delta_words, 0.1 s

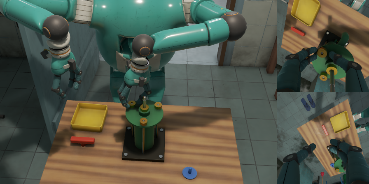R -235 747 834, 0 100 0, 48 0 88, 37, tips 0 -27 145, 12 26 146, -12 26 146. L -24 844 876, -15 99 -6, 92 16 34, 31, tips 0 25 145, 12 -24 147, -12 -23 147. Base. Camera 1049, 0 67 74, 100 1 0

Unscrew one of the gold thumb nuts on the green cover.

R right 0 open 1t500500500i500500500m500500500 L right 0 tipaway 0 close 6t500496500i500505499m500504500 B500500500
